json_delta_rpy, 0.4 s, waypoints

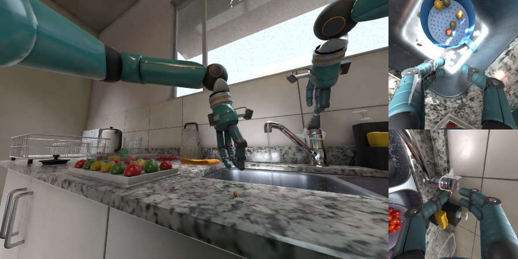R 717 -111 372, 82 0 -57, 57 -1 82, 21, tips 0 -20 145, 12 19 147, -12 19 147. L 505 113 197, 8 -18 -98, -81 -58 4, 31, tips 0 24 146, 12 -23 146, -12 -24 147. Base. Head 29 -9. Camera 165 41 228, 86 48 15, 49 -87 0

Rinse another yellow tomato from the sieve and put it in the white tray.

{"right": {"position": {"x": -0.3, "y": 0.1, "z": 0.9}, "rotation": {"roll": -0.1, "pitch": 0.3, "yaw": 0.0}, "thumb": {"thumb_x": 0.0, "thumb_y": 0.3, "thumb_z": 0.0}, "index": {"index_x": 0.0, "index_y": -0.3, "index_z": -0.4}, "middle": {"middle_x": 0.0, "middle_y": -0.3, "middle_z": -0.4}}, "left": {"position": {"x": 38.8, "y": -69.9, "z": -60.0}, "rotation": {"roll": -3.5, "pitch": -2.6, "yaw": -5.1}, "grip": 0.25, "thumb": {"thumb_x": 0.0, "thumb_y": -0.7, "thumb_z": 0.0}, "index": {"index_x": 0.0, "index_y": 0.2, "index_z": -0.1}, "middle": {"middle_x": 0.0, "middle_y": 0.9, "middle_z": 0.0}}}
